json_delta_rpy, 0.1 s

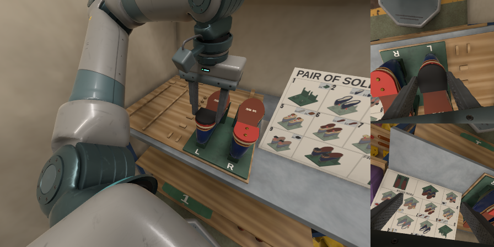R 413 -219 258, 48 26 -84, -47 88 0, 128. L 369 207 176, 16 4 -99, -23 97 0, 64. Base. Camera 114 56 413, 53 49 -69, 68 -73 0

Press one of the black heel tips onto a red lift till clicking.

{"left": {"position": {"x": -0.2, "y": -0.3, "z": -2.4}, "grip": 0.42}}
